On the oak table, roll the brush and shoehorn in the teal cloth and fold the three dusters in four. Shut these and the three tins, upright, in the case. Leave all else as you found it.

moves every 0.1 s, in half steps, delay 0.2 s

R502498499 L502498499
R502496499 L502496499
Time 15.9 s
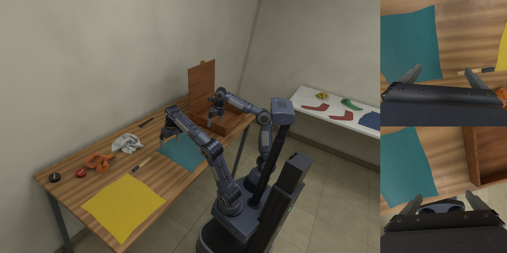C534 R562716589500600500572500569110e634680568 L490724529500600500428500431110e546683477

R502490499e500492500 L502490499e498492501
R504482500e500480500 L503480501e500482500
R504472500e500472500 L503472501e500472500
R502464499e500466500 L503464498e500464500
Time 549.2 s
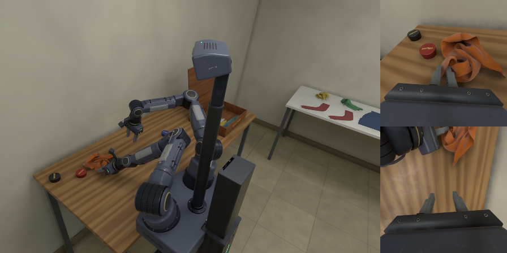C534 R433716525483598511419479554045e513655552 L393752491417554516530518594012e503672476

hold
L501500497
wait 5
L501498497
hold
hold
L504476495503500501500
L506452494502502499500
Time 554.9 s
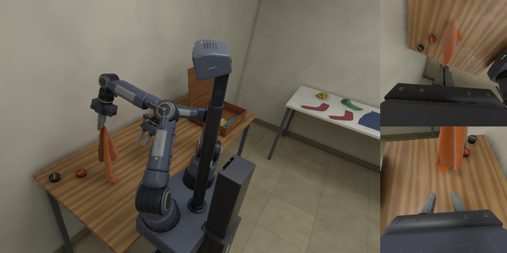C534 R448718517455575451422492561039e549683561 L407668480479596481593514467002e488625456

R504500486488502511500 L513472479490516494500
R504500486489502513500 L512472477490518494500
R502500487488504511500e520542491 L513472479490516494500e505500501
R505500488488504511500e520544491 L514470476490516494500e507508508
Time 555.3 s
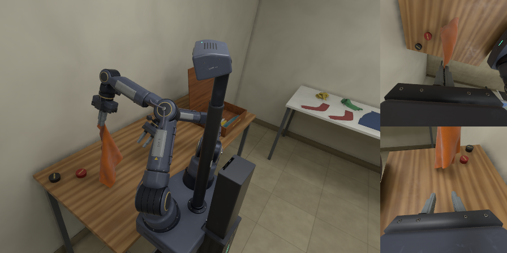C534 R448718515447566447424491564039e555690561 L410662476480595476589507455002e489623453

R505500488490504510500e519538489 L513472479490516494500e505504504
R502500492494502506500 L508484486494510497500
hold
hold
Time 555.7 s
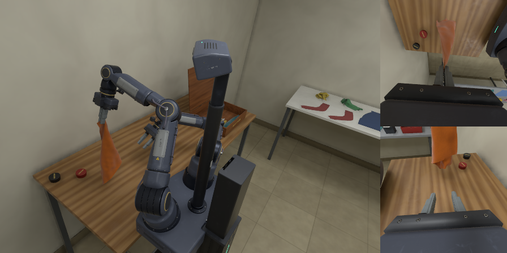C534 R449718513441557443426490567039e559699559 L413656472481594472583500445002e490622453

hold
hold
hold
hold
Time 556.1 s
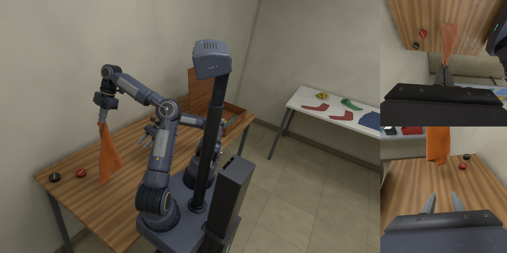C534 R449718513441557443426490567039e559700558 L413656472481594471583500444002e490622453

hold
B499496500
B498488500
B496478500
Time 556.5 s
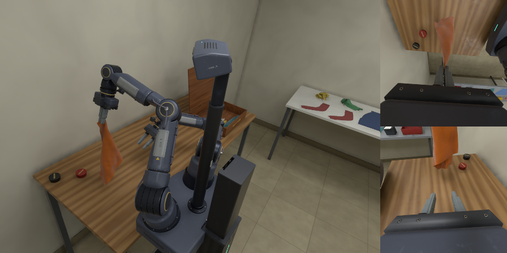C534 R449718513441557443426490567039e559700558 L413656472481594471583500444002e490622453

B494467500
L505496501 B493459501
B491451501
B490443501
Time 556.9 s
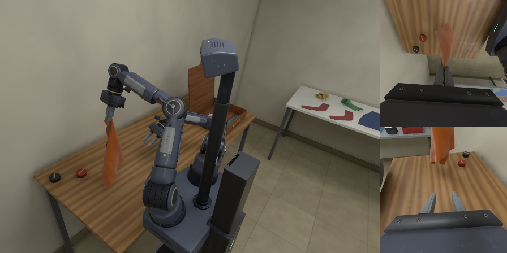C534 R457718520441557443426490567039e566700564 L420656480481594471583500445002e497622459

B489437500
B489434500
B488433501
B488432501
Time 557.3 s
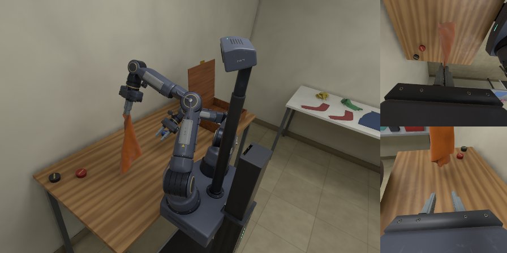C534 R474718538441557443426490567039e582700581 L438656498481594471583500445002e513622476

B487432500
B488436500
B490441501
B491447501
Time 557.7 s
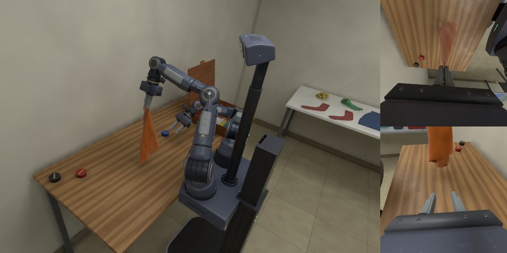C534 R495718559441557443426490567039e602700602 L459656519481594471583500445002e534622497

B492454500
B493462500
B495471500
B497481500
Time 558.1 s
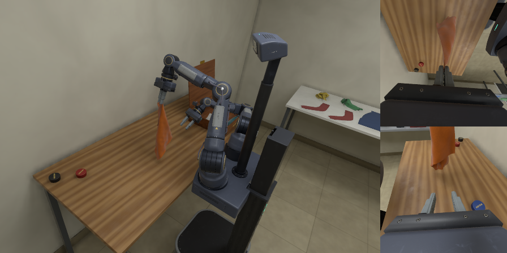C534 R511718576441557443426490566039e621700622 L475656535481594471583500445002e553622516

hold
hold
hold
hold
